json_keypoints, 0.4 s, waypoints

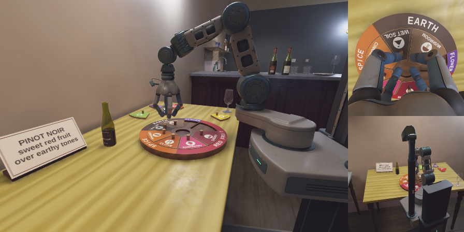R 517 -167 103, 1 -1 -100, -95 -32 0, 34, tips 0 -27 157, 26 0 158, 0 26 158, -27 0 157. Base. Camera 374 599 342, 14 -94 -31, -99 -15 0
{"arm": {"points": [516.0, -165.2, 223.0, 542.6, -158.1, 103.1, 491.2, -175.5, 103.0], "thumb": [0.0, -27.0, 157.3], "index": [26.3, 0.0, 157.5], "middle": [0.0, 26.2, 157.8], "ring": [-27.0, 0.0, 157.2]}, "base": [0.0, 0.0, 0.000]}

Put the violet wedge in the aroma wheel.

{"arm": {"points": [497.3, -179.6, 230.6, 523.5, -171.4, 110.7, 471.8, -188.9, 110.6], "thumb": [0.0, -27.6, 157.3], "index": [26.8, 0.0, 157.5], "middle": [0.0, 26.3, 157.7], "ring": [-26.9, 0.0, 157.1]}, "base": [0.1, 0.0, -0.001]}
